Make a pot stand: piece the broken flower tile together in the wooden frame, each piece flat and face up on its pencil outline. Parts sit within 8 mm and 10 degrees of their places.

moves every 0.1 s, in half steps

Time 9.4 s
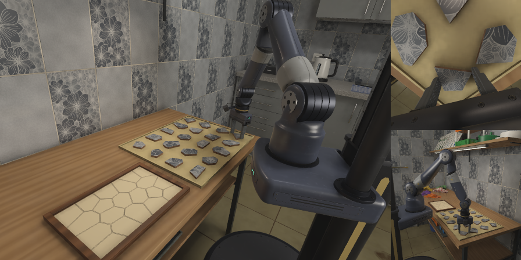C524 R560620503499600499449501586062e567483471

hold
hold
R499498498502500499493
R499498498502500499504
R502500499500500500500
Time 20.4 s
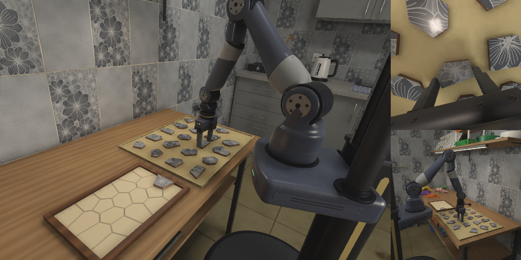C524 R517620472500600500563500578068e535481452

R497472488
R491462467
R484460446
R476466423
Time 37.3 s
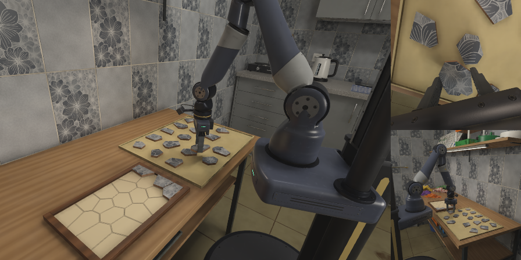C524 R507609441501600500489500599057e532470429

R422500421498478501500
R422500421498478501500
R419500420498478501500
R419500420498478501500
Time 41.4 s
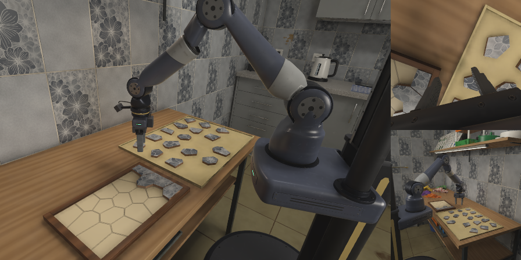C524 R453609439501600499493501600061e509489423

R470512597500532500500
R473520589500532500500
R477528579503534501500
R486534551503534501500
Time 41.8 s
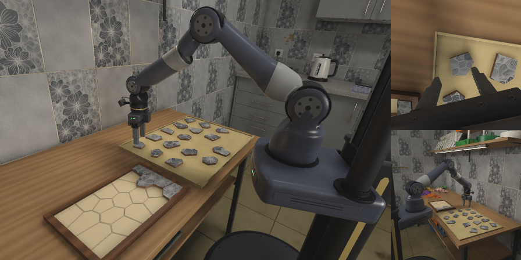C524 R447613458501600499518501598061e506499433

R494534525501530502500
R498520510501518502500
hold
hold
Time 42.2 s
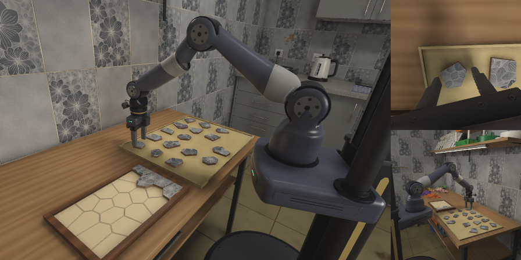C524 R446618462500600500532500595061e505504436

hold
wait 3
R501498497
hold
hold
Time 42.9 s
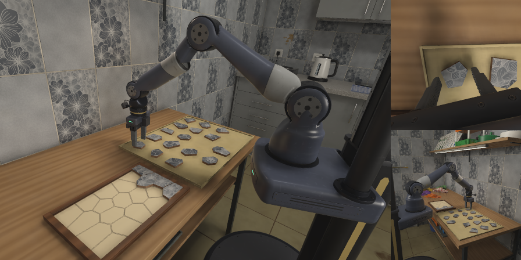C524 R446618461500600500532500595061e505504435

hold
R504508498500496500500
R504516498500494500500
R504512498500496500500
R502502499500498500500
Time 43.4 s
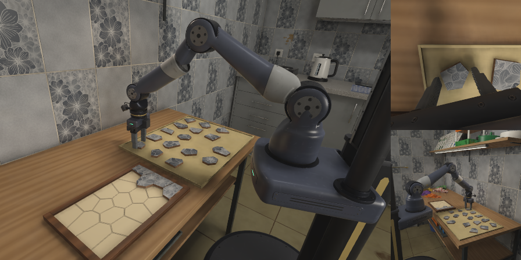C524 R446620461500600500529500596061e504505436

hold
hold
R503500501500500500485
hold
hold
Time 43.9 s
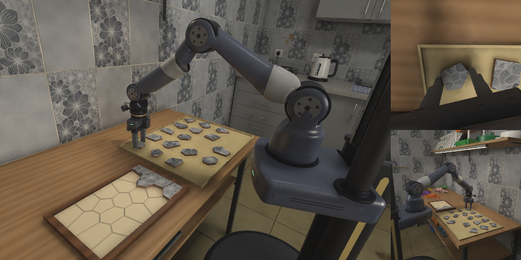C524 R446620461500600500529500596052e504505436

hold
R502496499
R503484497500494500493
R506470489500490500504
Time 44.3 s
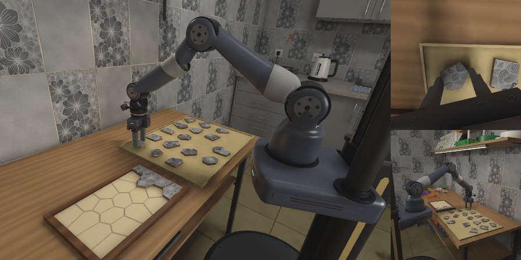C524 R446618461500600500526500597050e504504435

R513460470500488500500
R521458446500486500500
R529466425500486500500
R535474409500486500500
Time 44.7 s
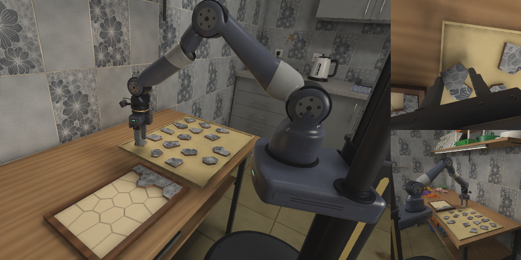C524 R451611448500600500516500599050e508494429

R540482400499484498500
R540490400497484499500
R539496398498486501500
R539498398500486500500
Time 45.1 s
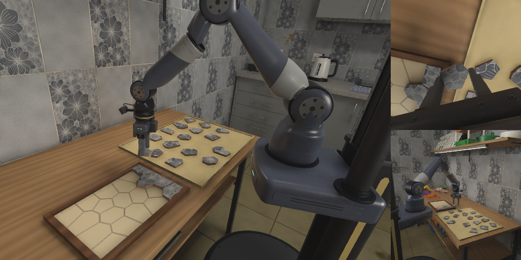C524 R459609426500600500505500600050e511485417

R539498398500486500500
R540500400498486501500
R540502400497486499500
R540506400499484498500
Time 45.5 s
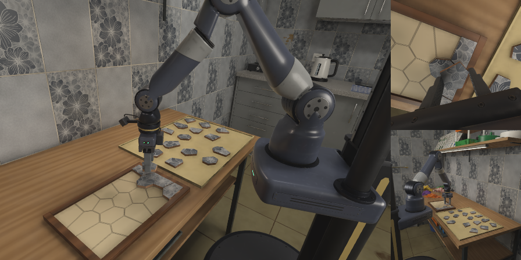C524 R468609404501600500494500600050e514480405

R535510409500484500500
R532516421498486501500
R525520444498486501500
R515522467500486500500
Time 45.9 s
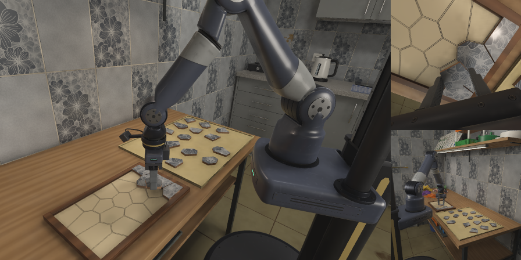C524 R474613389500600500483500599050e515480394

R506514484
hold
hold
R503498501
R503498501
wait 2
R502498504
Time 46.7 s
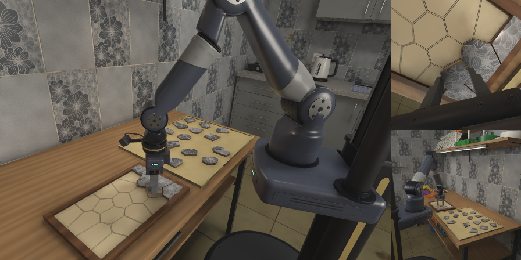C524 R474615387500600500481500598050e514481393

hold
hold
hold
R503504501
R503510501
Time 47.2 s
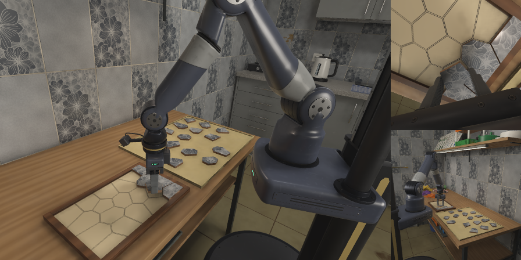C524 R474615388500600500481500598050e513481393

R501514502
R501514502
R503510503
R505504506
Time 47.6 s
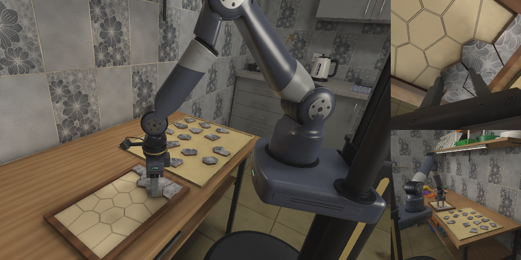C524 R474618388500600500481500598050e512483393

hold
hold
hold
R503498501500498500510
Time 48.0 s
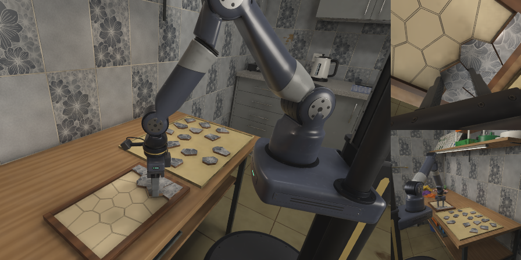C524 R475618389500600500481500598050e512483393

R503498501500498500507
hold
hold
R502492504
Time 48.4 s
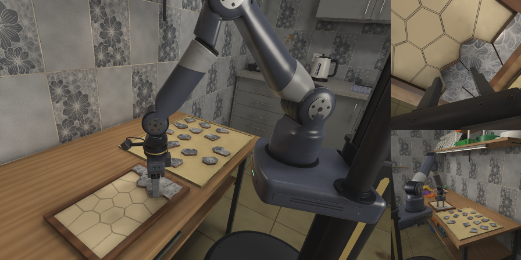C524 R475618389501600500480500598057e512483393

R502480508498496501500
R505468524498492501500
R509464549500492500500
R511468572500492500506
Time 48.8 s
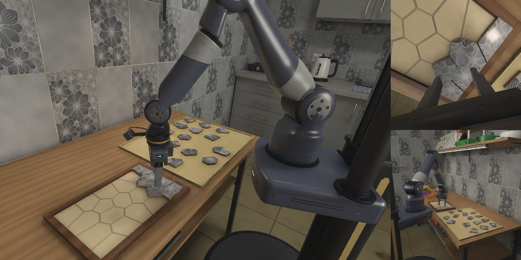C524 R476612396500600500475500597058e515479397

R516476592500492500500
R516482603500492500500
R517490604502492499500
R517496604502492499500
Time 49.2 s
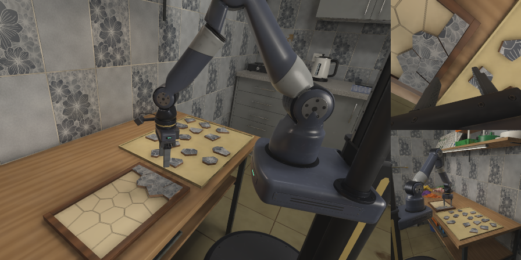C524 R479609418500600500469501595063e519476410

R516498607500492500500
R516498607500492500500
R519498608502492499500
R516498603502492499500
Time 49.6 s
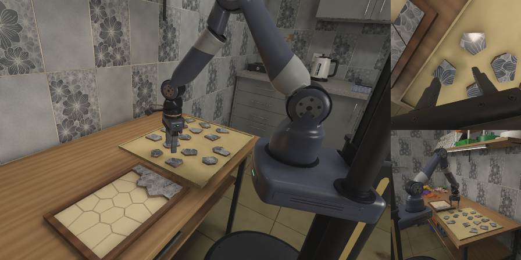C524 R482608441501600499463501593063e522476424

R515498605502492499500
R517500604501492502500
R517500604501492502500
R517498604502492499500
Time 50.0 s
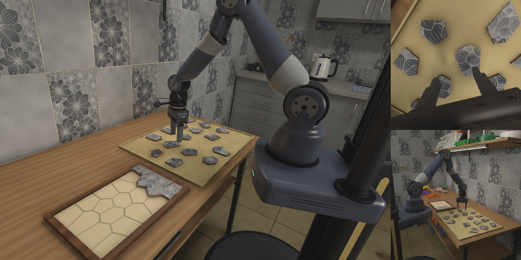C524 R485609460500600499458501591063e525479437

R517498604502492499500
R517498604502492499500
R517498604500492500500
R517498604500492500500
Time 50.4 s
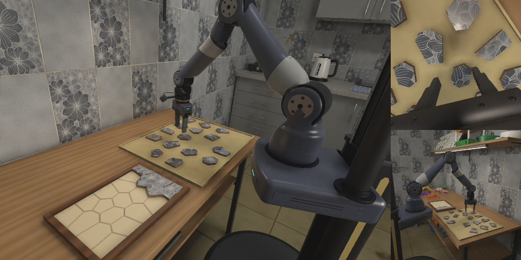C524 R489608486500600499452501588063e528483449

R516500603502492499500
R516500603502492499500
R515498605501492502500
R517498604501492502500
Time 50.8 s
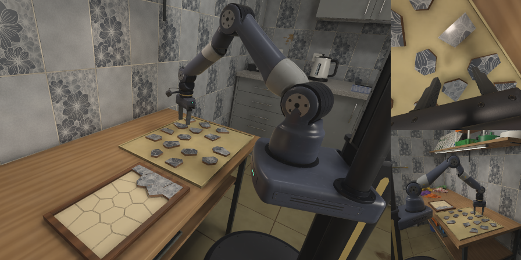C524 R492608509500600499446501584063e531491460

R516500603502492499500
R515504601502492499500
R515510601500492500500
R516518596500492500500
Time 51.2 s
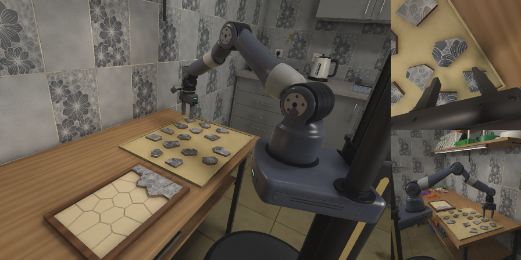C524 R496610532500600498441502581063e534504471

R514526584503492501500
R511530563503492501500
R506532537503492501500
R501526517500494500500
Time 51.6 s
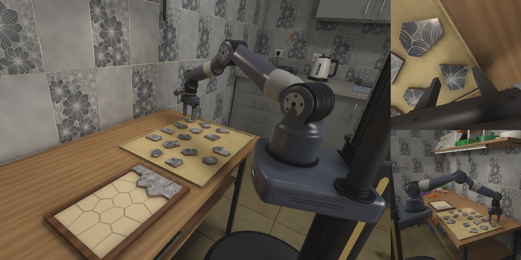C524 R498617543500600499436501577063e535519478

R500512504
R502502499
R501496497503500501500
hold
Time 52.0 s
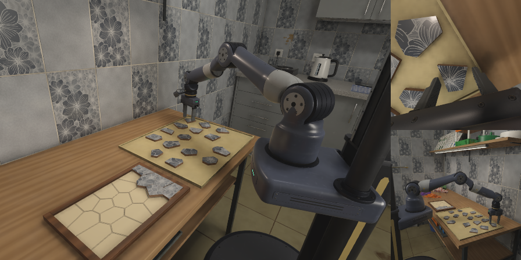C524 R498618544500600499436501577063e535521479

hold
R502506499
R502514499
hold
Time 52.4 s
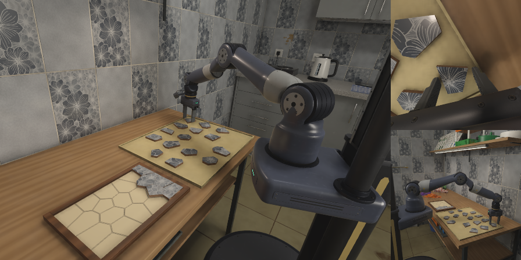C524 R498620544500600499436501577063e535522479

R501502497
R501498497500500500485
hold
hold
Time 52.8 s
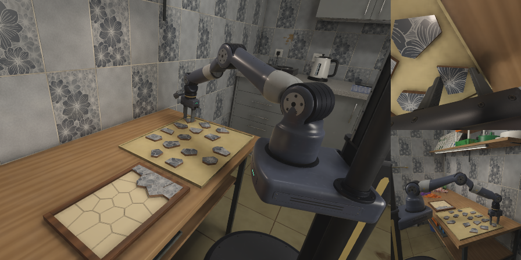C524 R498620544500600499436501577054e535522479

hold
R501496497
R500484496500504500500
R497470488500510500495
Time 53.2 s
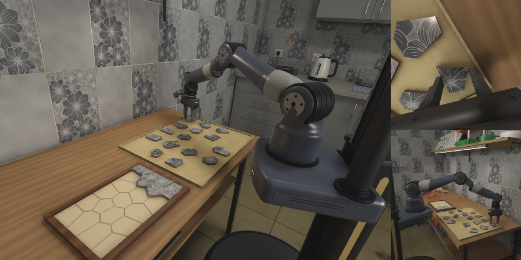C524 R497619543500600499437501577052e535521479

R492460468500514500500
R484458446500516500500
R476462423500518500500
R469472409500518500500
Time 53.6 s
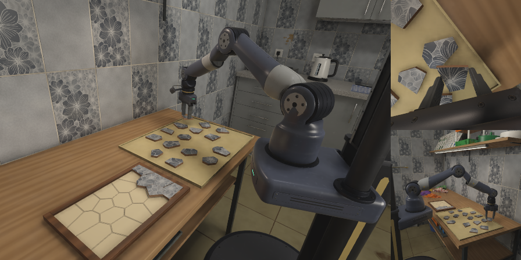C524 R494611533500600499446501584052e534508473

R467482399500516500500
R468490398500516500500
R467494400500516500500
R467496399498516501500
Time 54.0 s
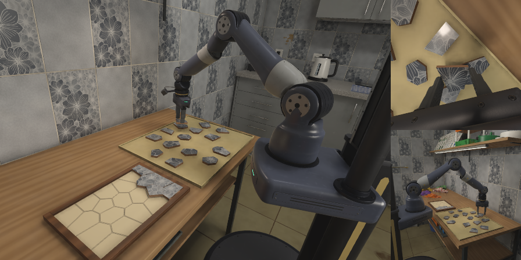C524 R486609508500600500459500591052e529496462

R467498400498516501500
R467498400500518500500
R467498399500518500500
R467498400498516501500
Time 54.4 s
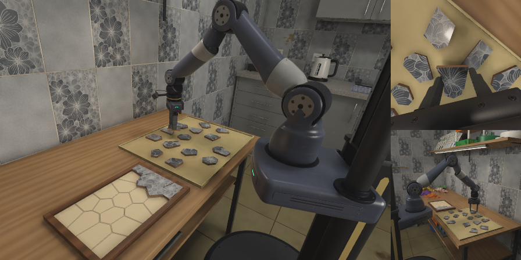C524 R478609487501600500471500596052e524489451

R467498400498516501500
R467500399500516500500
R467498399500518500500
R467498399498518501500
